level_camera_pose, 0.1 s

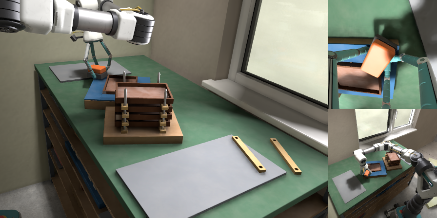R -249 432 1188, 21 97 -10, 45 0 89, 37, tips 0 -40 198, 6 16 194, -2 17 193. Base. Camera 1290, 4 44 90, 100 -8 0
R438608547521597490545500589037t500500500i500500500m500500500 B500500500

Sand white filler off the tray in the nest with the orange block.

R438608543520597490545500589022t500535491i487481491m506478494
